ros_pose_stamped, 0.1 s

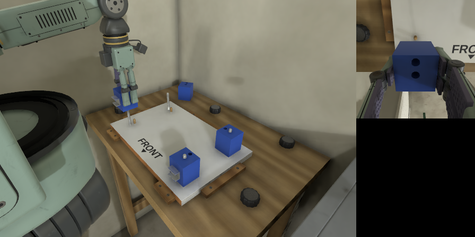R 557 282 127, 0 0 -100, -23 -97 0, 49. Base. Camera 214 -207 410, 65 54 -54, 63 -78 -2
pose: {position: {x: 0.5568, y: 0.2819, z: 0.1274}, orientation: {x: 0.994, y: -0.114, z: -0.001, w: 0.000}}
gripper: {position: 0.0494}
base: {forward: 0.0000, left: 0.0000, turn_left: 0.000}

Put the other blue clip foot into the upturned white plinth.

pose: {position: {x: 0.5569, y: 0.2809, z: 0.1224}, orientation: {x: 0.994, y: -0.114, z: -0.001, w: 0.000}}
gripper: {position: 0.0397}
